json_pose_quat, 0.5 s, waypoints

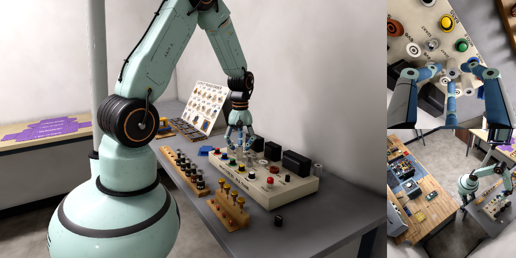R 406 121 115, -2 -3 -100, -38 92 -2, 43, tips 0 -30 146, 25 14 146, -25 14 146. Base. Camera -104 -574 493, 39 86 -33, 90 -43 -5
{"arm": {"position": [0.406, 0.121, 0.115], "rotation": [0.012, 0.194, -0.981, 0.014], "gripper": 0.043, "thumb": [0.000, -0.030, 0.146], "index": [0.025, 0.014, 0.146], "middle": [-0.025, 0.014, 0.146]}, "base": [0.000, 0.000, 0.000]}

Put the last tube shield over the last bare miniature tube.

{"arm": {"position": [0.469, 0.064, 0.159], "rotation": [0.008, 0.126, -0.992, 0.010], "gripper": 0.044, "index": [0.026, 0.015, 0.146], "middle": [-0.026, 0.015, 0.146]}}
